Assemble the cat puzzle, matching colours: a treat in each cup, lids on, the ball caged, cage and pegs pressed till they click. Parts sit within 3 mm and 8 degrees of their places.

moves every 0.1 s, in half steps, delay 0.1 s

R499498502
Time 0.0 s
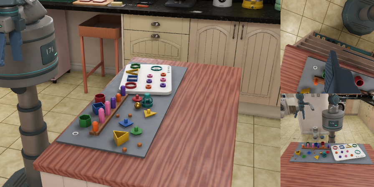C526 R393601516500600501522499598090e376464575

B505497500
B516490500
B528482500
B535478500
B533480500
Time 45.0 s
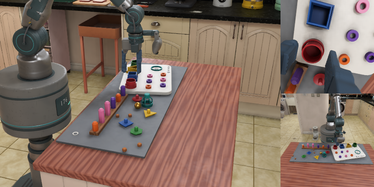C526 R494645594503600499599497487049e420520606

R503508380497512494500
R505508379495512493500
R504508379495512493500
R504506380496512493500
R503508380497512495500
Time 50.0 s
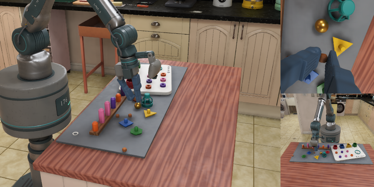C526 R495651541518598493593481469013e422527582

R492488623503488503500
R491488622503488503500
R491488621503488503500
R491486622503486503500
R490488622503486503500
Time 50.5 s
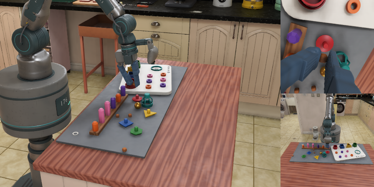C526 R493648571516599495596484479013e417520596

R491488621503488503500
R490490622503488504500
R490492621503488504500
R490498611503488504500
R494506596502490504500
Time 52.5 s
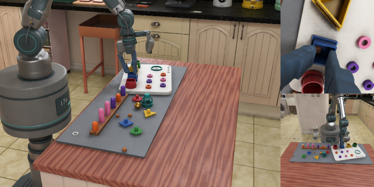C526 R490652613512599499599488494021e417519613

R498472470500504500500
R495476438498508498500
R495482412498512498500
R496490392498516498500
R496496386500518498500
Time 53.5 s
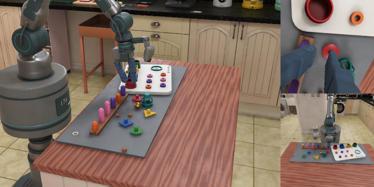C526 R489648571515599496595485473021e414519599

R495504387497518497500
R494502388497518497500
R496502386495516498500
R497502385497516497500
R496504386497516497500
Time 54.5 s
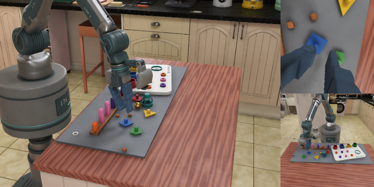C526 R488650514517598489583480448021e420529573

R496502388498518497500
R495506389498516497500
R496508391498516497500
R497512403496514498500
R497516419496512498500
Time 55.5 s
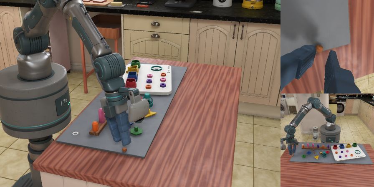C526 R487657474517597484570476433021e423548550

R500496503
hold
R500504503500502500500
R499516504500504500500
R499528504500506500500
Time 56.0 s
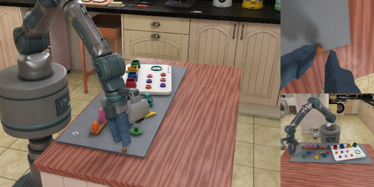C526 R487658474517597483570476432021e424549550

R499534501
R499530501
R497522503
R497510503
R499504504
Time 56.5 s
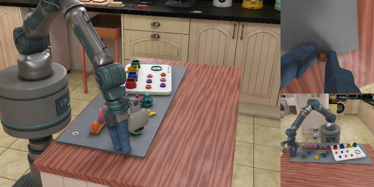C526 R487666474517597483568476431021e425552548

R500502503
R500502503500500500492
hold
hold
hold
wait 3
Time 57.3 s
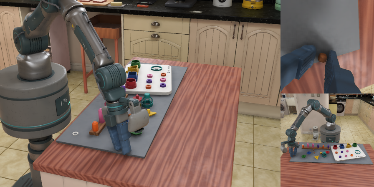C526 R487666475516597483568477431021e426552548

hold
hold
hold
R500490506
R499474513500498500500
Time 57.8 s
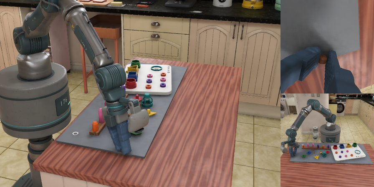C526 R487666475517597483568476431013e426552548

R499458538499494501500
R499452572500488503500
R501458600500482503500
R501468615503480503500
R501476619503480503500
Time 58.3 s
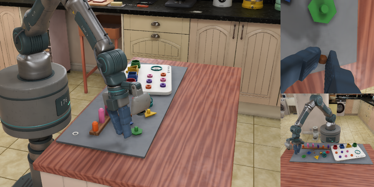C526 R487658490517597484575477438013e424543557

R501482621503480503500
R501484620502478503500
R500484620503478505500
R501482621503480505500
R500482621504480502500
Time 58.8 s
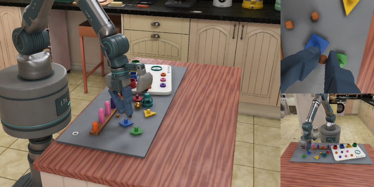C526 R487654519516598489585480452013e421531572

R501482621504480503500
R500484619504478503500
R503484620503478505500
R503484620503480503500
R503482621503480503500
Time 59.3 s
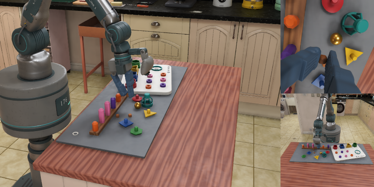C526 R488650549515599493593483468013e417523587

R501484620503480503500
R501484621503478503500
R501488622503478503500
R501492615503480503500
R501498604503482504500
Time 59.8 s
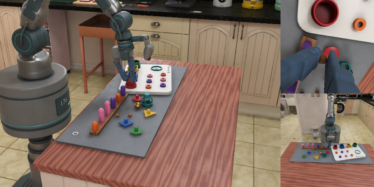C526 R488647579513599496598486485013e414518600

R500508581505486503500
R500516554504490502500
R500516526
R501508510
R498500502
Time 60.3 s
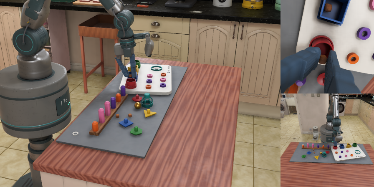C526 R488650593512599499599488493013e415518606

hold
hold
hold
R498510500
R498522502500500500507
R498520502
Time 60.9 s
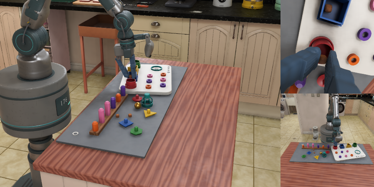C526 R488651594512599499599488493013e416518606

hold
hold
R498496500
R500490500
R502482498
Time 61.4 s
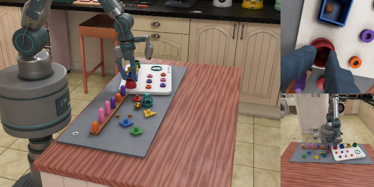C526 R489653594512599499599488493020e417519606

R501472488500498498500
R500468470500496498500
R500472438500492496500
R501484408500488496500
R499496388500484494500
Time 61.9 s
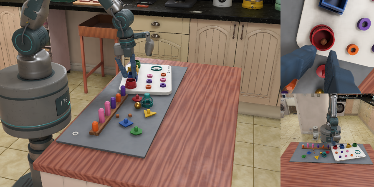C526 R489647586514599500599486498020e414518604

R500506382500484494500
R499510382500484492500
R501512382500484492500
R500514384499484492500
R499518387499486494500
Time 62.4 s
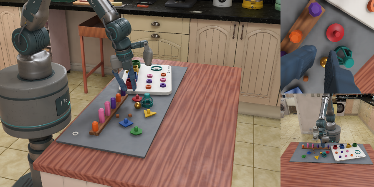C526 R490649556519598504597480511020e416521590

R499522399499488494500
R499524415499488494500
R500526441
R498524467496496497500
R500514490
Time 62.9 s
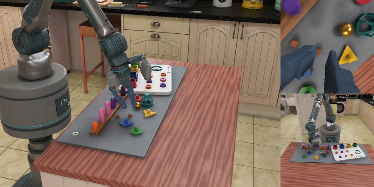C526 R490656535523597506595476520020e420528576

R498504498
hold
R498498502500500500500
hold
hold
R499510504
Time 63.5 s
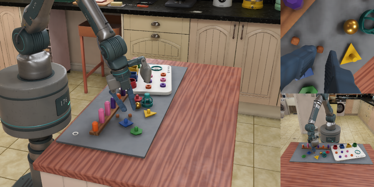C526 R490657534524597506595476521020e421530574

R499524504
R499534504
R500534502
R498526502
R498516502
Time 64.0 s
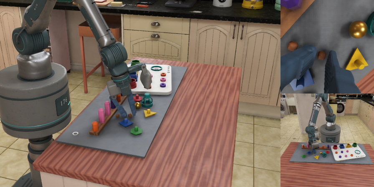C526 R490665534524597506595476521020e424532572

R498506502
R497504503
hold
R500502502500500500493
hold
hold
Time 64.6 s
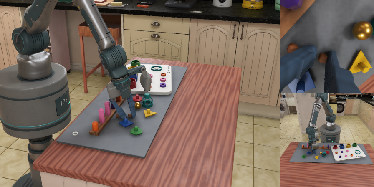C526 R490666534523597506595476521020e425534571

hold
R499490504
R499472506
R500446520
R499426543500502502500
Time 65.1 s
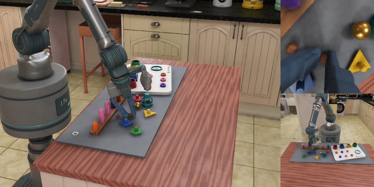C526 R490664534523597506595476521013e424533572

R499426571499506504500
R500442596499508504500
R501464610499508504500
R502478616501508504500
R501488616501510504500
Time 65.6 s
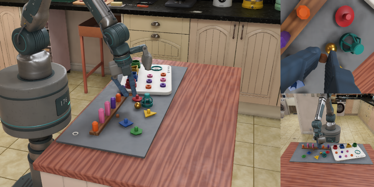C526 R490650552521598503596478517013e417523586

R501492617501510504500
R499492619501508504500
R499492619502508504500
R499494616502510504500
R500494616500510504500
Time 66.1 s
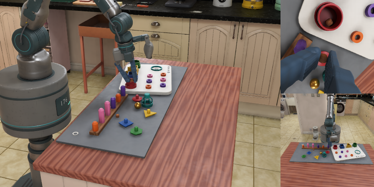C526 R490648581518598502598482509013e414518600

R501494618500508504500
R501492618502508502500
R500494616502510502500
R500496616502510504500
R500500610502508504500
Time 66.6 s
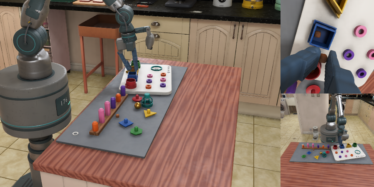C526 R491647610515599499599485500013e413517612

R500502600502508504500
R499506578502506502500
R498512552502504502500
R500514526
R499506510
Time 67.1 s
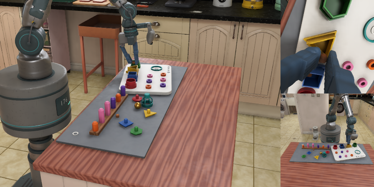C526 R491649632512599498599488494013e416519621

hold
hold
hold
R500510496
R500522496500502500507
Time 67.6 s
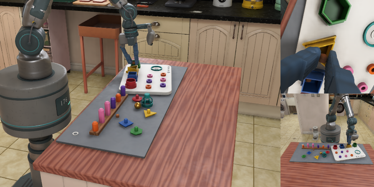C526 R491650634512599499599488494013e417519622

R498520496
hold
hold
R498494500
R500490500
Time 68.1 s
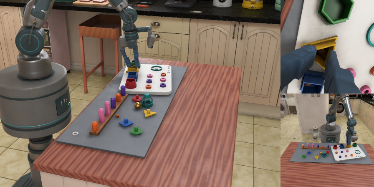C526 R491653633512599498599488493020e419520622

R502482498
R499474486502494500500
R496468472502488500500
R491470446502478498500
R488476426502470496500
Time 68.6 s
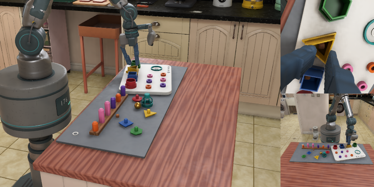C526 R491649631512599500599488497020e417519620

R485484412502464496500
R486488409502462498500
R486490407500460498500
R486492407500460498503
R484494408501460496500
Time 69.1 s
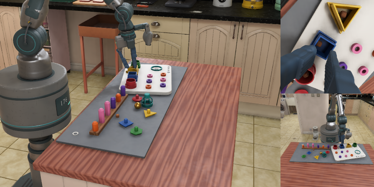C526 R489645611513599506595486526020e411516611

R485494410501460496500
R484494410501460498500
R486494409501460498500
R485494409501460498500
R484494408500460497500
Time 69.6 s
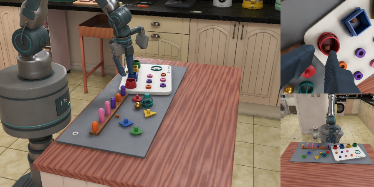C526 R486644588513598513580482557023e411517601

R485494411500460497500
R485494411500460497500
R485494410501460499500
R484494410500460497500
R484498409501460497500
